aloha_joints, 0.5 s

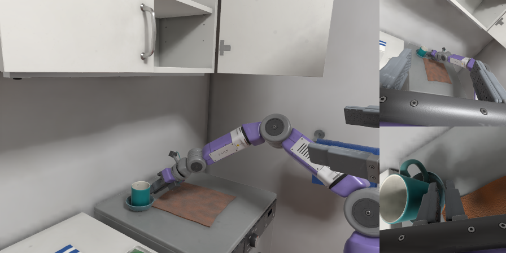R joints 43 43 17 75 121 -8 56, 633 -527 55, 73 -23 -65, -57 -73 -38, 14. L joints -37 -40 -14 134 45 28 134, 291 77 444, 59 -81 -7, -71 -56 42, 94. Torso joints 100. Camera 501 447 529, 0 -98 -22, -100 -1 3
[-0.654, -0.703, -0.248, 2.332, 0.781, 0.492, 2.330, 1.00, 0.748, 0.749, 0.304, 1.314, 2.113, -0.148, 0.983, 0.15, 0.100]

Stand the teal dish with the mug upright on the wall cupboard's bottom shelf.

[-0.655, -0.703, -0.249, 2.332, 0.781, 0.492, 2.329, 1.00, 0.721, 0.826, 0.281, 1.237, 2.100, -0.141, 0.992, 0.15, 0.100]
